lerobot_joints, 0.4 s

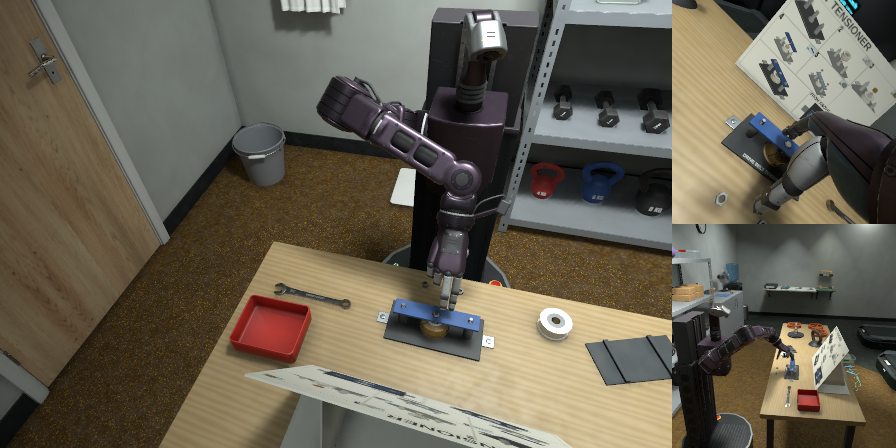R joints 133 15 -115 106 -91 66 -90, 485 36 86, 0 1 -100, 100 1 0, 81, tips 13 -10 103, 19 86 105, 5 89 106, -8 34 55, -18 33 50. Torso joints 463. Base. Camera 1013 40 771, -65 -28 -71, -32 95 -8
{"j1.pos": 132.9, "j2.pos": 14.8, "j3.pos": -114.8, "j4.pos": 106.3, "j5.pos": -91.1, "j6.pos": 65.5, "j7.pos": -89.8, "grip.pos": 100, "thumb_x.pos": 12.6, "thumb_y.pos": -10.1, "thumb_z.pos": 103.2, "index_x.pos": 19.3, "index_y.pos": 85.7, "index_z.pos": 105.4, "middle_x.pos": 5.1, "middle_y.pos": 89.2, "middle_z.pos": 105.5, "ring_x.pos": -8.4, "ring_y.pos": 34.1, "ring_z.pos": 55.2, "little_x.pos": -18.2, "little_y.pos": 33.0, "little_z.pos": 50.2, "t1.pos": 463.1, "forward.pos": 0.0, "left.pos": 0.0, "turn_left.pos": 0.0}

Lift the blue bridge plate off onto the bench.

{"j1.pos": 128.6, "j2.pos": 15.3, "j3.pos": -116.5, "j4.pos": 98.2, "j5.pos": -92.5, "j6.pos": 63.9, "j7.pos": -97.7, "grip.pos": 61, "thumb_x.pos": 12.7, "thumb_y.pos": 12.8, "thumb_z.pos": 104.6, "index_x.pos": 20.0, "index_y.pos": 68.9, "index_z.pos": 105.0, "middle_x.pos": 5.0, "middle_y.pos": 68.3, "middle_z.pos": 105.2, "ring_x.pos": -8.4, "ring_y.pos": 34.6, "ring_z.pos": 55.1, "little_x.pos": -17.9, "little_y.pos": 33.0, "little_z.pos": 50.2, "t1.pos": 463.1, "forward.pos": 0.2, "left.pos": -0.1, "turn_left.pos": 0.0}
